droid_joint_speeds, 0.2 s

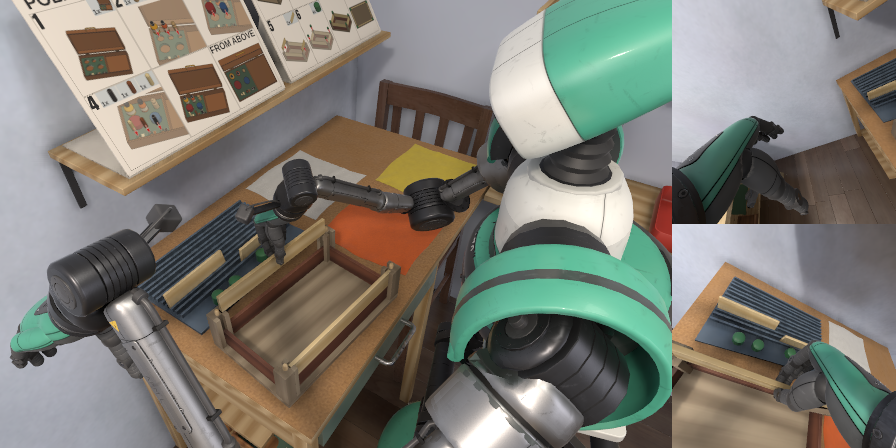R joints 39 13 -39 106 7 -113 69, 486 -69 925, -12 13 -98, 84 -51 -17, 4, tips 13 34 125, 20 51 123, 5 56 124, -13 77 121, -27 79 110. L joints 48 41 -6 108 43 -106 17, 522 322 1111, 0 0 -100, -100 0 0, 96, tips 15 12 123, 21 -106 124, 4 -106 125, -13 -107 122, -28 -104 102. Torso joints 285. Base. Camera 146 525 1585, 25 -72 -65, -94 -33 0

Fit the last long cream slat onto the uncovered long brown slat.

[-0.03, 0.01, -0.01, -0.02, -0.02, 0.05, 0.01, 1.00, 0.000, 0.000, 0.000, 0.000, 0.000, 0.000, 0.000, 0.000, 0.000, 0.000, 0.000, 0.000, 0.000, 0.000, 0.000, 0.00, 0.00, 0.00, 0.00, 0.00, 0.00, 0.00, 0.00, 0.000, 0.000, 0.000, 0.000, 0.000, 0.000, 0.000, 0.000, 0.000, 0.000, 0.000, 0.000, 0.000, 0.000, 0.000, 0.000, 0.000, 0.000, 0.00]
